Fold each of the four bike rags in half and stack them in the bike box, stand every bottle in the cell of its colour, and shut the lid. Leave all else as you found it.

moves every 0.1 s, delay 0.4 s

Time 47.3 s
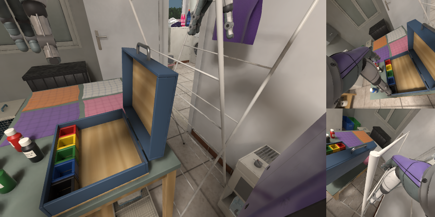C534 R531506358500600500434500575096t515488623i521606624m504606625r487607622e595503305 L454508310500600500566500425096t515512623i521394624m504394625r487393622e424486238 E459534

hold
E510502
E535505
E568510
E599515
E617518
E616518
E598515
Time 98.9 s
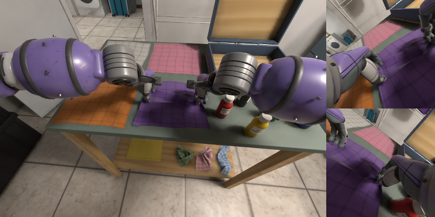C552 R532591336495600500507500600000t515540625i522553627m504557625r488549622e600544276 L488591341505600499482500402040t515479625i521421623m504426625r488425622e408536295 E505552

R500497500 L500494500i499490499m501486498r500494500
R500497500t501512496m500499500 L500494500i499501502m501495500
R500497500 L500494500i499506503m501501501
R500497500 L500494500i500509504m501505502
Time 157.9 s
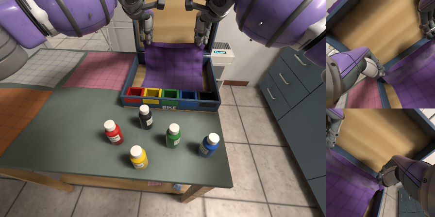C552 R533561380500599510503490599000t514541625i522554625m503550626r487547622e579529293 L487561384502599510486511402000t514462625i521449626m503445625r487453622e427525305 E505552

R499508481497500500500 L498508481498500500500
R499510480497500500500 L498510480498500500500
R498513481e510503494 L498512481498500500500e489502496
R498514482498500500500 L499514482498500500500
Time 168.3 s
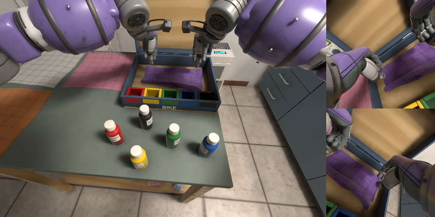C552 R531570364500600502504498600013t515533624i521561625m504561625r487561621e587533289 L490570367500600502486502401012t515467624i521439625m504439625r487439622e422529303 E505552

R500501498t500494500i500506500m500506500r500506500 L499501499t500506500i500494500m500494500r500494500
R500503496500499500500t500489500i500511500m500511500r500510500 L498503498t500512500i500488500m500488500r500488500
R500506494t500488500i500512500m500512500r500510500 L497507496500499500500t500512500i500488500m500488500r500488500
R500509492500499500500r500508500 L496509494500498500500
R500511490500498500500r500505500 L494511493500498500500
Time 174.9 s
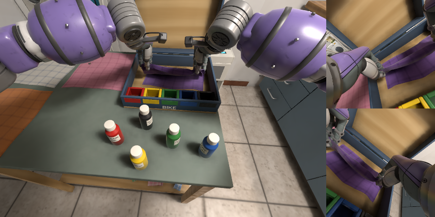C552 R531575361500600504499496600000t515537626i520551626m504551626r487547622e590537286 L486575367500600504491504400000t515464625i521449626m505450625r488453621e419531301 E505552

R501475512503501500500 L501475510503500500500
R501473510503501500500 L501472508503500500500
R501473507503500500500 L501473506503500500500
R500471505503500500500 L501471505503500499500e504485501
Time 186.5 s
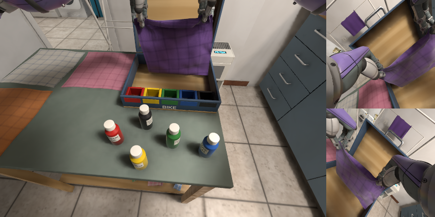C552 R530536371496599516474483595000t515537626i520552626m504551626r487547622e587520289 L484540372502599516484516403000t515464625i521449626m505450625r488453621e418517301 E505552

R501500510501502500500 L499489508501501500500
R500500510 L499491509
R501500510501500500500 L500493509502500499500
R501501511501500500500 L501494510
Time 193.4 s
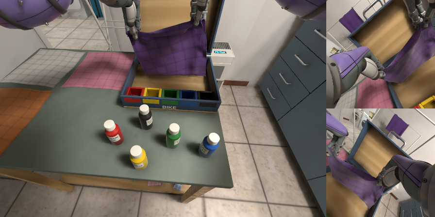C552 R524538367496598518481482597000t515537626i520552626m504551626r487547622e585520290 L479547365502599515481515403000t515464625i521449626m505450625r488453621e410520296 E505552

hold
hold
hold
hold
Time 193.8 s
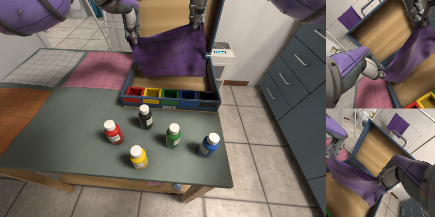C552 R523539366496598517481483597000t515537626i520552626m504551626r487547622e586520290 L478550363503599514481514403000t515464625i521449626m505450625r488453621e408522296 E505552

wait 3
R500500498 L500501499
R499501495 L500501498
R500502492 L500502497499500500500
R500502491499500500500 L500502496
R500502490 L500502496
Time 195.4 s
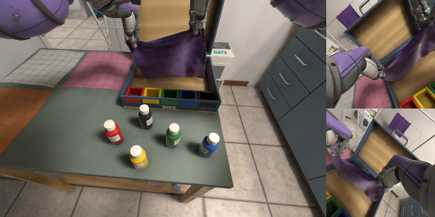C552 R522541359497599516481484597000t515537626i520552626m504551626r487547622e588521288 L478551361503599512481513403000t515464625i521449626m505450625r488453621e407522295 E505552

hold
hold
hold
hold
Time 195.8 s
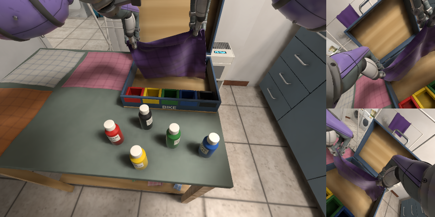C552 R522541358497599516481484597000t515537626i520552626m504551626r487547622e589521288 L478552360503599512481513403000t515464625i521449626m505450625r488453621e407522295 E505552

hold
R500502498499501500500 L500501498
R500505497 L500502497499499501500
R500508495499502500500e503500498 L499502496
R501510494499503500500 L500503496499499500500
R501510493499503500500 L500504495
R501513493498503500500 L500504494499498500500
R501513493498504500500 L500504494
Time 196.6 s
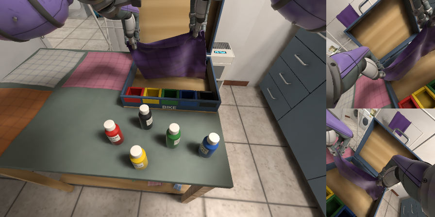C552 R522542357497599515482485597000t515537626i520552626m504551626r487547622e589522288 L478552359502599512482512402000t515464625i521449626m505450625r488453621e407522295 E505552

R502513493498503499500 L501504495
R502513494499503499500 L501504495499499500500
R502513495499503500500 L501504495499498500500e500498500
R502513494499503500500 L502505496e500499500
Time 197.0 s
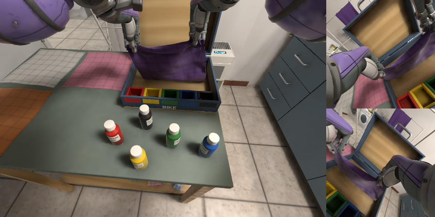C552 R523547354498599513486487598000t515537626i520552626m504551626r487547622e590523287 L478554357502599511484511402000t515464625i521449626m505450625r488453621e406523294 E505552

R503513494499503500500 L502505496e500501500
R503513495499503500500 L502505495499499500500e502500501
R503513495499503500500 L502505496
R502512495499503500500 L502504496
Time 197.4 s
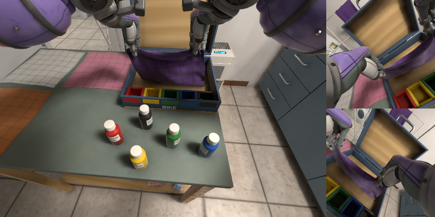C552 R523552351499599511491489599000t515537626i520552626m504551626r487547622e591526286 L478556355502600509486510401000t515464625i521449626m505450625r488453621e406523294 E505552

R502510496499502500500 L502504496500499500500
R502507497 L501503497
R501505498499501500500 L501502498
R500503499
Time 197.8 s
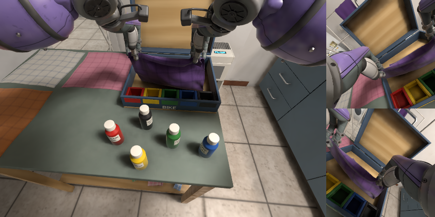C552 R525558349499600510495490599000t515537626i520552626m504551626r487547622e592528285 L479558353502600509487509401000t515464625i521449626m505450625r488453621e406524294 E505552

hold
hold
hold
hold
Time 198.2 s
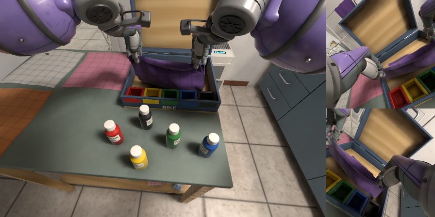C552 R525562348499600509498491600000t515537626i520552626m504551626r487547622e593530285 L480559352501600509488509401000t515464625i521449626m505450625r488453621e406524294 E505552

R500502499 L500502498
R501503498 L501503496
R501505497 L501504494
R501506496 L501505492
R502507495 L501507492
R502508495 L501508494
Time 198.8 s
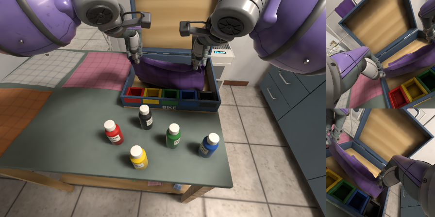C552 R525562347499600508498492600000t515537626i520552626m504551626r487547622e593530285 L480560351501600509488509401000t515464625i521449626m505450625r488453621e406524294 E505552

R502507496 L501508496
R501506497 L501508498
R501505497 L501507498
R501503498 L501505499
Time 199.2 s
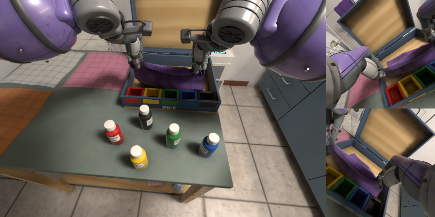C552 R526565345499600508498492600000t515537626i520552626m504551626r487547622e594532284 L481562348502600509488509401000t515464625i521449626m505450625r488453621e406526294 E505552

R500501499
hold
hold
R500500500
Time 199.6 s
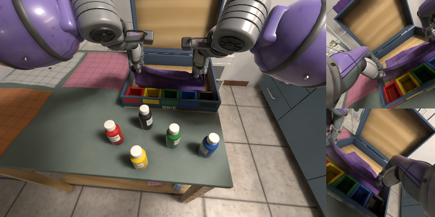C552 R527567344500600508498492600000t515537626i520552626m504551626r487547622e595533283 L481565347501600509488509401000t515464625i521449626m505450625r488453621e405527294 E505552

hold
R501502501500501500500 L501501503
R501504503500502500500 L502503507499500500500
R502506505499503500500e498499502 L503505511499501501500
R502507506498503500500 L504505513499501501500
R503508507498503500500 L504505514499501500500
R503509507498504500500 L504506516499501500500
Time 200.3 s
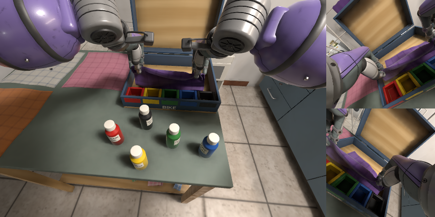C552 R527568344500600508498492600000t515537626i520552626m504551626r487547622e595534283 L481566348501600509488509401000t515464625i521449626m505450625r488453621e406528294 E505552

R503510507498504500500 L505507517499502500500e508499505
R503510507499504500500 L505507516
R503510506499504500500 L505508515499501500500
R503511506498503500500 L504511514498502500500
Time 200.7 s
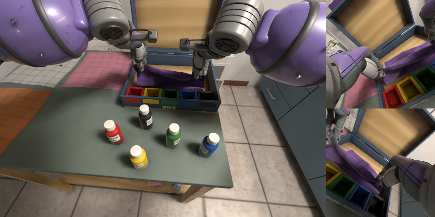C552 R528571346500600506503494600000t515537626i520552626m504551626r487547622e594534284 L483567353501600507487507401000t515464625i521449626m505450625r488453621e409528296 E505552

R503511506498503500500 L504512513499502500500
R502511505499503500500 L504513511499502500500
R502511504499503500500 L505513511499503500500
R503512504499502500500 L505513511
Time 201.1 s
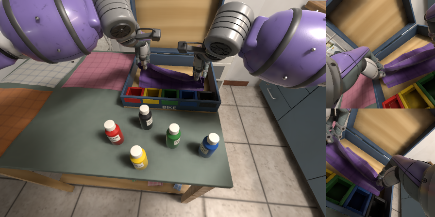C552 R529575349500600504509496600000t515537626i520552626m504551626r487547622e592536285 L485571360501600505484505401000t515464625i521449626m505450625r488453621e413529298 E505552

R503512504499502500500 L504513511500502500500
R502512503 L504514510499502500500
R500511502500501500500 L503515509
R500512501 L503517507500501500500
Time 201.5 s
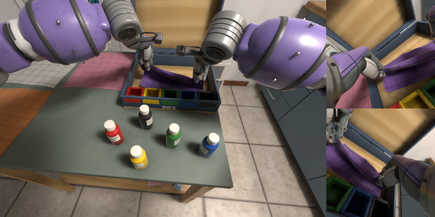C552 R530580351500600501513499599000t515537626i520552626m504551626r487547622e591538285 L487576365501600503481503402000t515464625i521449626m505450625r488453621e416531300 E505552

R500511501 L502515506
R500510500 L501512505
R500508500e500500500 L501510503
R501506500 L501507502
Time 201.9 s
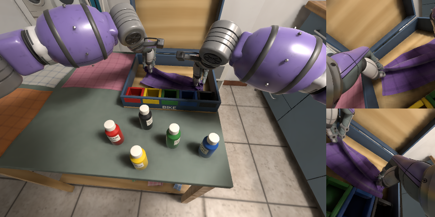C552 R531585353500600500515500599000t515537626i520552626m504551626r487547622e590540285 L488582369501600501478502402000t515464625i521449626m505450625r488453621e420534301 E505552

hold
hold
hold
R501503501500499500500 L500501501
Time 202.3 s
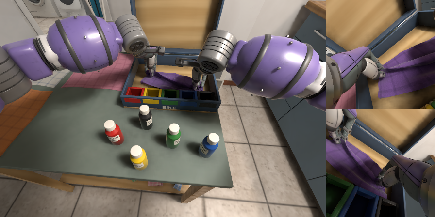C552 R531589353500600500516500599000t515537626i520552626m504551626r487547622e590542285 L489588371501600502478502403000t515464625i521449626m505450625r488453621e422537302 E505552

R502502503
R503502506499498500500 L500501501500499500500
R503502508500497500500 L500500501500498500500
R503502510500497500500 L500500501500497500500
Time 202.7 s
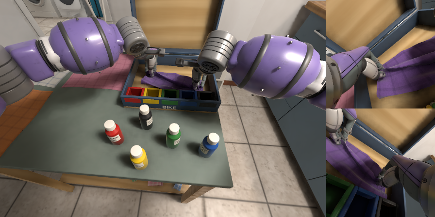C552 R531589353500600500515500599000t515537626i520552626m504551626r487547622e590542285 L489589372501600502478502403000t515464625i521449626m505450625r488453621e422538302 E505552

R504502512500497500500 L500500502
R503502512500497500500 L500501502500498500500
R503502512500497500500 L500501501500498500500
R503502511500497500500 L500501501500498501500
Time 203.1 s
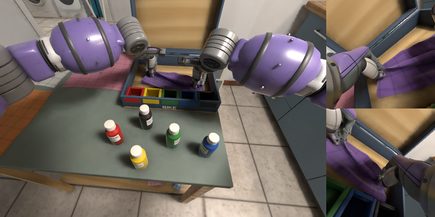C552 R531589355500600500512500599000t515537626i520552626m504551626r487547622e590541285 L489589372501600502480502402000t515464625i521449626m505450625r488453621e422538302 E505552

R503502509 Le501495501
R502502507500498500500 L500500501500499500500
R501502505 L499500501
L500501501499499500500
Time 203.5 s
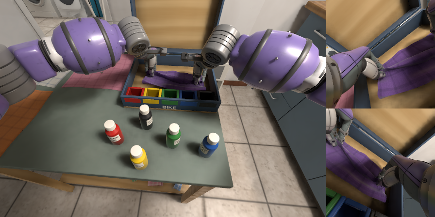C552 R533589360499600500508500600000t515537626i520552626m504551626r487547622e589541286 L489589372501600502483502402000t515464625i521449626m505450625r488453621e423538302 E505552

hold
hold
hold
R500500501 L500499500
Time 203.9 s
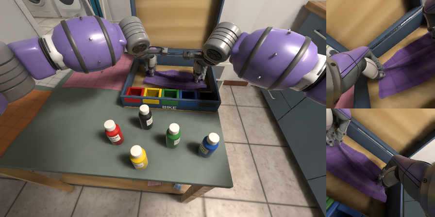C552 R533589363499600500505500600000t515537626i520552626m504551626r487547622e588541287 L489589373500600502484502401000t515464625i521449626m505450625r488453621e423537303 E505552

R500498501 L500498500
R500498500
hold
R501500500
hold
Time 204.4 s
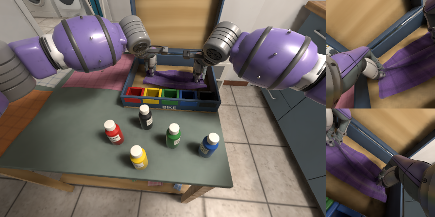C552 R533589363499600500505500600000t515537626i520552626m504551626r487547622e588541287 L489589373500600501484501401000t515464625i521449626m505450625r488453621e424537303 E505552

Rt502522492
Rt502515494i500493497m500499498r500505501 Lt501486495i500507497m500500499r499495501
Rt501500498i501508501m500509500r500510500 Lt500500498i500494500m499490500r499486501
Rt500490499i501514501m500512500r500522502 Lt500509499i500486500m500487500r500483500
Rt500488499i501515499m501512499r500515500 Lt499512500i500485500m500488499
Rt500489500m501510499r500510499 Li500488499m500491500r500491500
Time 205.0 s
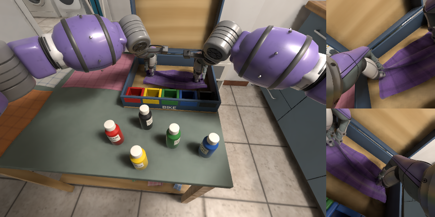C552 R533588363499600500505500600000t515537626i520552626m504551626r487547622e588541287 L489588373500600501484501401000t515464625i521449626m505450625r488453621e424536303 E505552

Ri500504499 Lt500504500r500495500
Rm500503501 Li500499500
hold
hold
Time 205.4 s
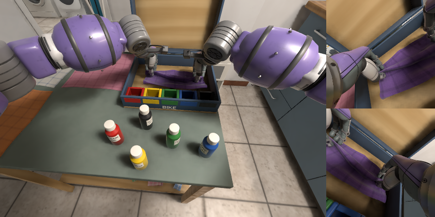C552 R534588363499600500505500600017t515531624i521563627m504562625r487565623e588541286 L489588373500600501484501401017t515470624i521437626m504438625r488437622e424536303 E505552

R500496502 L500496502
R500492504 L500492504
R500488506 L500488505
R500486507 L501485504
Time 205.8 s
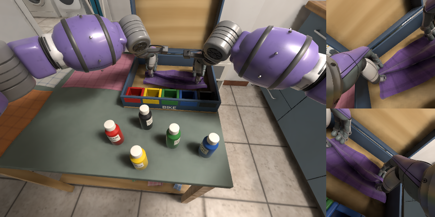C552 R534588363499600500505500600027t515526624i521567626m504568626r487567621e588541286 L489588373500600501484501401026t515473624i521433626m504433625r488432622e424536303 E505552

R500483506 L501482502
R499480504501500500500e499487503 L500480499
R499480503 L499480497
R499480502501500499500 L499480496
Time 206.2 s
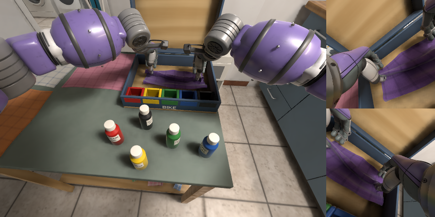C552 R534585365499600500505500600027t515526624i521567626m504568626r487568621e587539287 L489585374500600501484501401026t515473624i521433626m504433625r488432622e424535303 E505552

R499482502 L500482496
R499484501 L500484497
R499488501 L500488498
R499491501 L500492498
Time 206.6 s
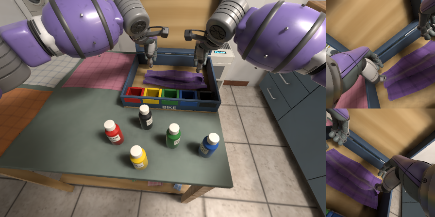C552 R533576367500600501505499600027t515526624i521567626m504568626r487568621e587535289 L489576374500600502484502401026t515473624i521433626m504433625r488432622e424532304 E505552

R500496500 L500496499
hold
R500500500
hold
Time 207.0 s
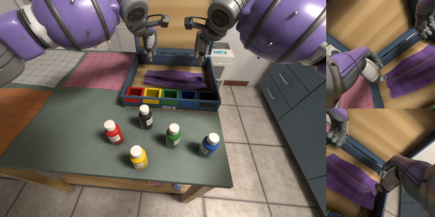C552 R533570367500600501505499600027t515526624i521567626m504568626r487568621e586532289 L489570372500600501484501401026t515473624i521433626m504433625r488432622e423529303 E505552

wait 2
R500503498501499500500t500504501i500494500m500494500r500495500 L500503498t500496500i500506499m500504500r500505500
R500506496 L501506497501500500500
R501509494501499500500t500504500i500494499m500494499 L501509495t500496500i500505500m500505500r500505500
R500512493502499500500t500506500i500496500m500496500r500496500 L501511494502500499500t500497500i500503500m500505500r500504500e495503498
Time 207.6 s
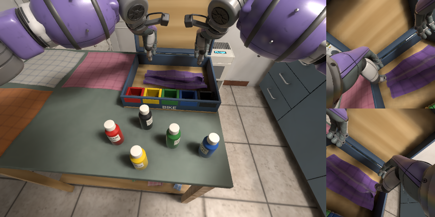C552 R533569367500600501505499600027t515526624i521567626m504568626r487568621e586531290 L489569372500600501484501401026t515473624i521433626m504433625r488432622e423528303 E505552

R499514491502499500500t500504499i500498499m500498499 L501514493t500497500r500503500
R500514490502499500500t500508498i500495499m500498499 L501515492502500500500t500497500
R500515490502499500500t500501500i500499500m500499500 L502515492502500500500i500502500
R500515491502499500500t500505499i500497500m500498500 L502515493502500500500t499500500i500501500
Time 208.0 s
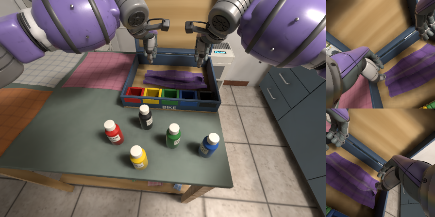C552 R533572365500600503504497600017t515530625i521561625m504562625r487563621e587533288 L489572371500600503484503401017t515470624i521439625m504437625r488437622e423529303 E505552

R500516494501499500500t499498501i500502501m500500501 L501516495t500497500i500501500m500501500
R500517498 L500516498t500492498i500504499m500503499
R500518500e501505498 L500517500t500499500i500501500m500501500
R500516502t500499500 L501515502i500499500m500499500
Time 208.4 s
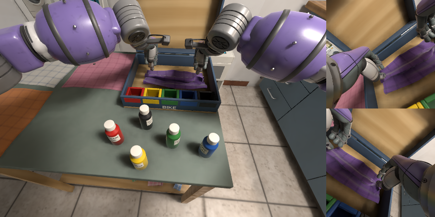C552 R533579361500600506502494600008t515535624i521558625m504559625r487560621e590537286 L490578368501600506485506401011t516467624i521441625m504440625r488440622e420532302 E505552

R501510507501500500500 L501511506501500499500i500497501
R501506512 L500507510t500502501
R501502516502500500500 L501503514502500500500
R501501517502500500500 L501501516502500500500
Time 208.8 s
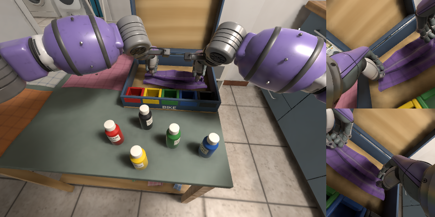C552 R533586360500600507502493600010t515534624i521559625m504559626r487560621e591540284 L490585367501600507485507401005t515463623i521443625m504442625r488440622e420536301 E505552

R502501518502500500500 L502501516502500500500
R501500517502500500500 L501501516502500500500e508498503
R502500517502500500500 L501501516503500499500e507498503
R502500517503500500500 L501500516
